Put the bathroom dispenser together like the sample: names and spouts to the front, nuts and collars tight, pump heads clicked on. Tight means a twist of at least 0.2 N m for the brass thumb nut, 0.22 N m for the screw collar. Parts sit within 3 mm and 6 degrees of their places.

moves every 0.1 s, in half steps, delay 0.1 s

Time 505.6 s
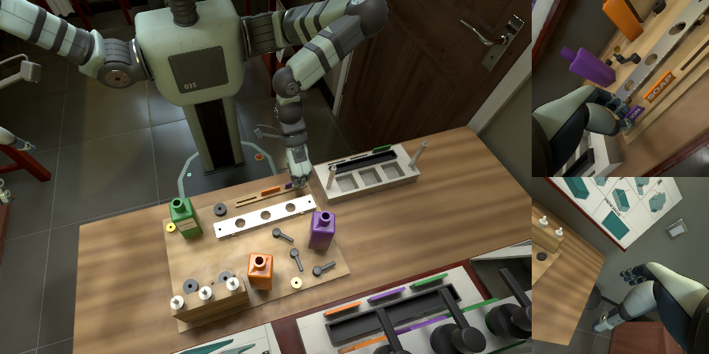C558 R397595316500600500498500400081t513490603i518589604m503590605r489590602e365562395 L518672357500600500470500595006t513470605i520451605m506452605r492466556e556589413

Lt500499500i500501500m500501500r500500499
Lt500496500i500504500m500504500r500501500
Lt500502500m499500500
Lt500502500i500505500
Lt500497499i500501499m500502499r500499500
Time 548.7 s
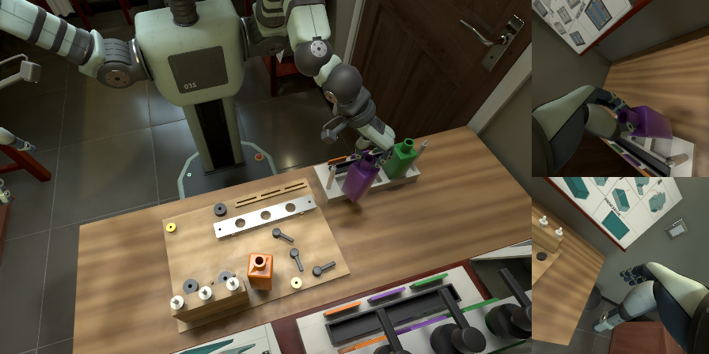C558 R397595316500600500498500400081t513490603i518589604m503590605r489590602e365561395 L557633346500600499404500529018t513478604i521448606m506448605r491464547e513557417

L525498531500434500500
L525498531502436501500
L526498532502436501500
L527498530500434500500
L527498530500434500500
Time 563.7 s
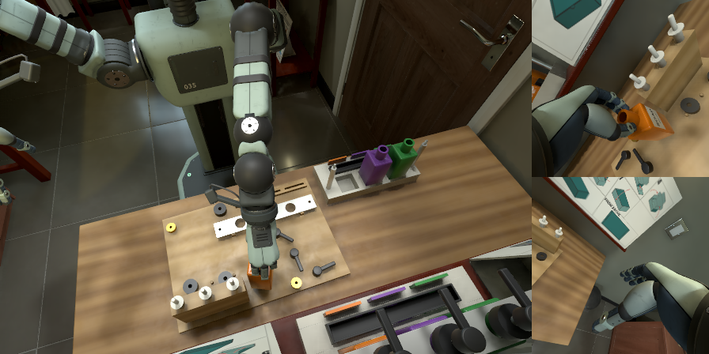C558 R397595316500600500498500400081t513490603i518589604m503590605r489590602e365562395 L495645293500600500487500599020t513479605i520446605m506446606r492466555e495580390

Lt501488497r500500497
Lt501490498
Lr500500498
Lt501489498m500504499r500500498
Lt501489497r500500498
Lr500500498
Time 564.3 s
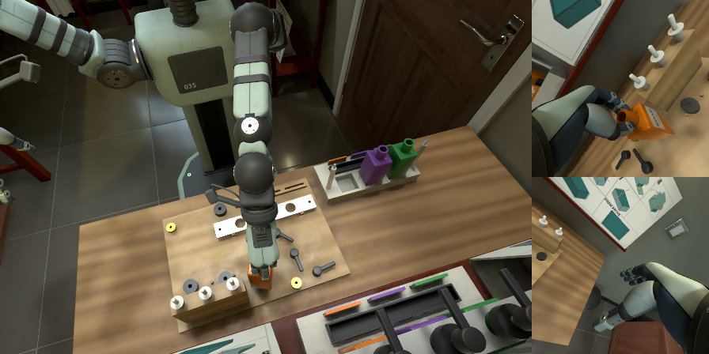C558 R397595316500600500498500400081t513490603i518589604m503590605r489590602e365562395 L495645293500600500487500599018t512477605i520447605m505445605r492466551e495580390

L503496504t501488496m500505498r500500498
L504480505t501488497r500499498
L510462507500504500500i499507498r500499498
L529450517500512500500
L552448529500522500500r500499499
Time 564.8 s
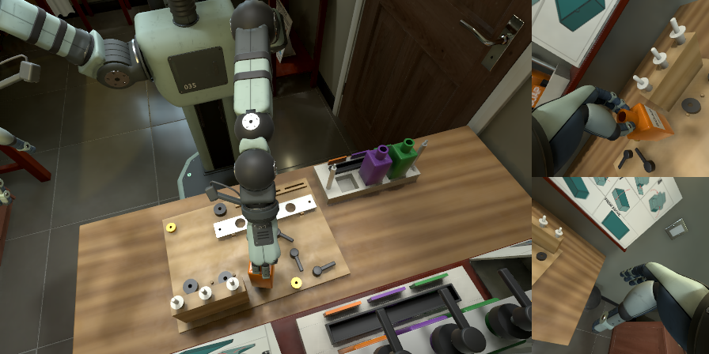C558 R397595316500600500498500400081t513490603i518589604m503590605r489590602e365562395 L496640294500600500490500599018t512477604i520447605m505445605r492465548e497577392

L574464540500530500500t501487496r500499499
L584482548500534500500t502486496i498508498m500506498
L592492549500536500500
L592494549499538502500
L590496548499538502500
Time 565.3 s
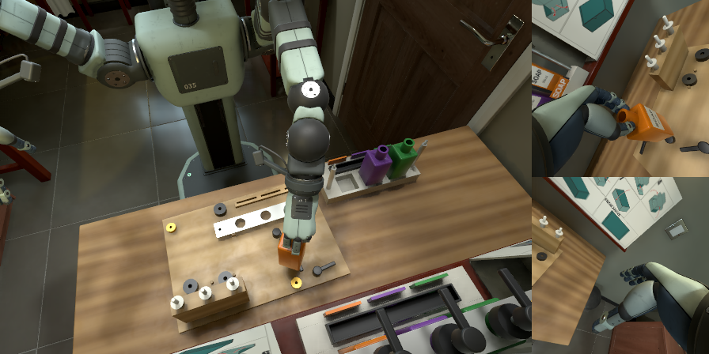C558 R397595316500600500498500400081t513490603i518589604m503590605r489590602e365562395 L514634303501600499515500599017t513476604i520447606m505445605r492464547e510571398

L591498551500538500500
L591498551500538500500
L588496552500538500500
L581496557500536500500
L571496568500536500500
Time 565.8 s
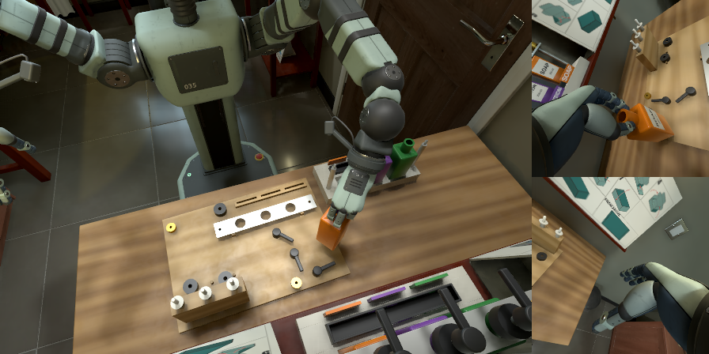C558 R397595316500600500498500400081t513490603i518589604m503590605r489590602e365562395 L539633317500600499550501586017t513476604i520447606m505445605r492464547e534574405

L554496582503536499500
L540494593503536499500
L527494601500536500500
L518496604500534500500
L512498594500530500500
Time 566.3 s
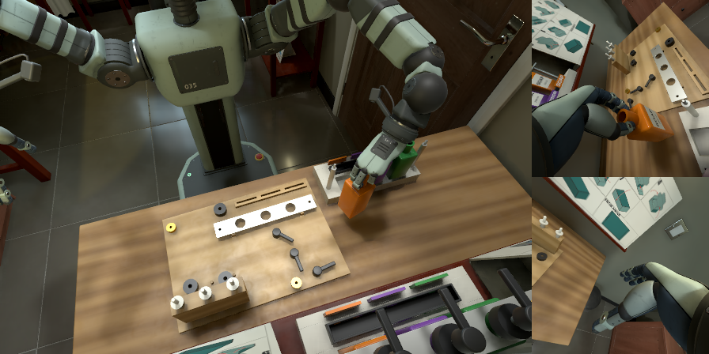C558 R397595316500600500498500400081t513490603i518589604m503590605r489590602e365562395 L551632340501600498575501566017t513476604i520447606m505445605r492464547e544571417

L508500576502526501500
L506504557502518501500
L503504538503512499500
L501502521
L501502512500504500500
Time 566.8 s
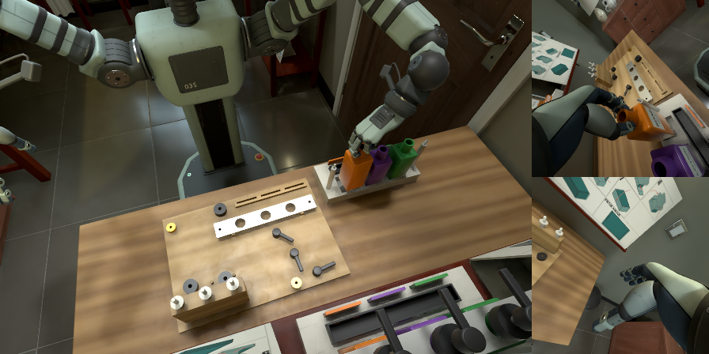C558 R397595316500600500498500400081t513490603i518589604m503590605r489590602e365562395 L554633355501600499586500551017t513476604i520447606m505445605r492464547e545569423

L498504508
L499504506
hold
hold
hold
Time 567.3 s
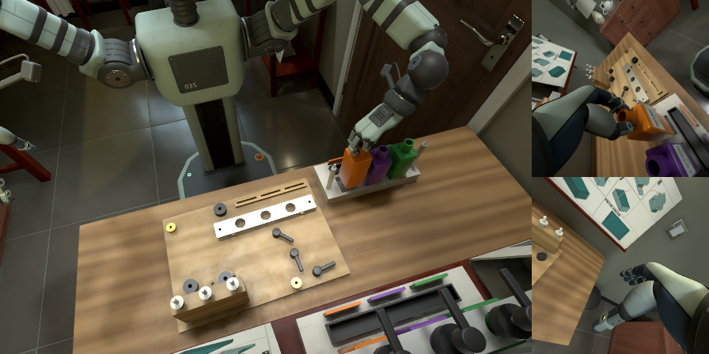C558 R397595316500600500498500400081t513490603i518589604m503590605r489590602e365562395 L554634356501600499586500550017t513476604i520447606m505445605r492464547e545569423

hold
hold
L496498503t500486496
hold
hold
L497498501
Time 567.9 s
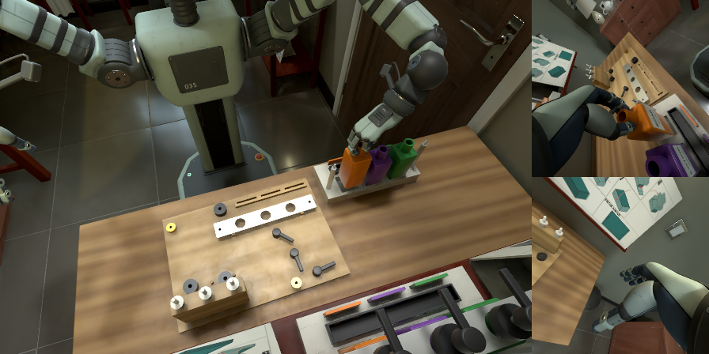C558 R397595316500600500498500400081t513490603i518589604m503590605r489590602e365562395 L554634356501600499586500550017t512476604i520447606m505445605r492464547e545569423

hold
hold
L499502502501500503500
L499504502503502504500
L499512502503502504500
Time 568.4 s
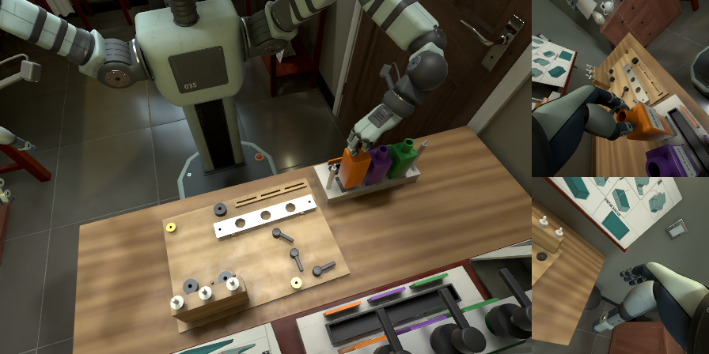C558 R397595316500600500498500400081t513490603i518589604m503590605r489590602e365562395 L553635356499600500587501550017t512476604i520447606m505445605r492464547e546570422

L499518502
L499520502
L497516501
L497512501t502486496m500507497
L499510502
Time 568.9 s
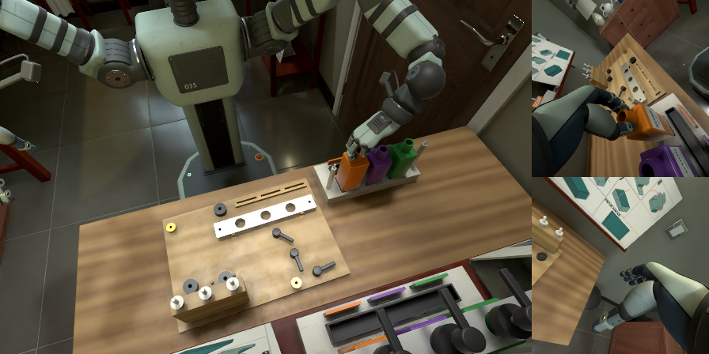C558 R397595316500600500498500400081t513490603i518589604m503590605r489590602e365562395 L553639356498600500587501550017t512476604i520447606m505445605r492464547e546571420

L498506504
L498502504
hold
hold
L499508502500498500500
L499516502t502490497i499506498m500505498
